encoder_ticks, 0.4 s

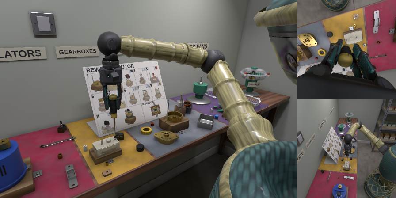R joints 134 53 71 109 -59 -98 -69, 625 -250 241, -2 2 -100, 84 55 -1, 31. Torso joints 554. Camera 175 270 518, 45 -82 -35, -87 -49 2
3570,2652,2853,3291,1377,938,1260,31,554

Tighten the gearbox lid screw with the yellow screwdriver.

3628,2641,2775,3295,1390,996,1787,22,554
